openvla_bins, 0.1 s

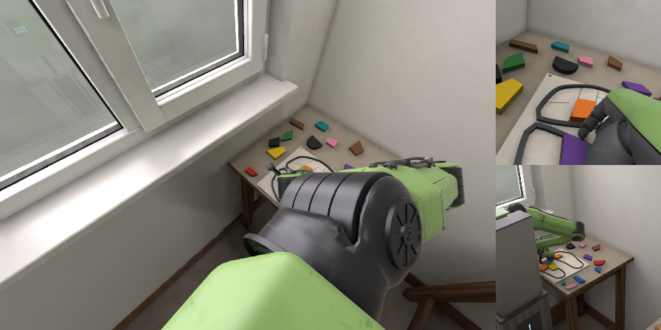R 159 64 738, -17 33 93, 83 -47 32, 44, tips 15 7 125, 15 87 126, 7 43 74, -10 40 66. Base. Head -49 56. Camera 675, 0 -57 -82

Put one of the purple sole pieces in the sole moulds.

128 127 126 128 128 128 116 128 128 128 128 128 128 128 128 128 128 128 128 128 128 128 128 128
